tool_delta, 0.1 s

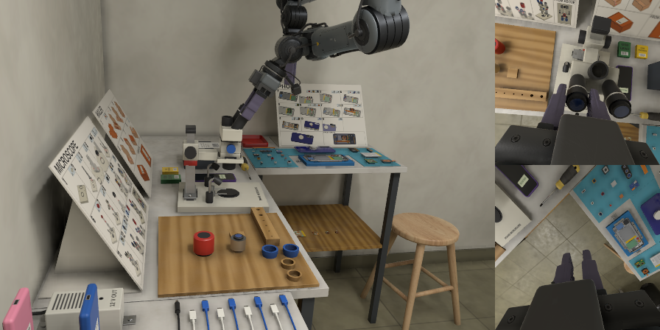R 153 179 1523, 0 100 0, 34 0 94, 17. L 9 239 1219, -51 86 -6, -12 0 99, 35. Base. Camera 515, 2 31 95, 100 -5 0

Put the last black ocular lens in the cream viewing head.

L500500500500500500511 B500500500
